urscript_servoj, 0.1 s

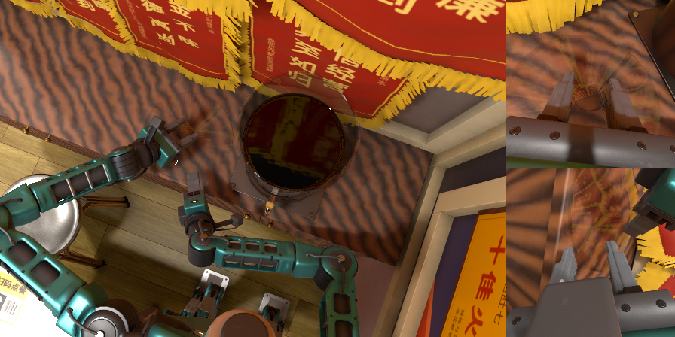R joints 57 -10 -93 97 10 -81 -16, 370 221 57, 64 42 -64, 54 35 77, 41. L joints 95 77 -122 114 -131 19 36, 489 295 57, 67 -34 -66, -46 -89 -1, 41. Torso joints 272. Camera 293 28 1267, 14 6 -99, 36 -93 -1
servoj([0.9922, -0.1732, -1.6186, 1.6853, 0.1715, -1.4092, -0.2867]) # right
rq_move(143) # right
servoj([1.6534, 1.3491, -2.1363, 1.9980, -2.2877, 0.3313, 0.6348]) # left
rq_move(143) # left
set_torso([0.272])

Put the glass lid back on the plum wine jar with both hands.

rq_move(170) # left
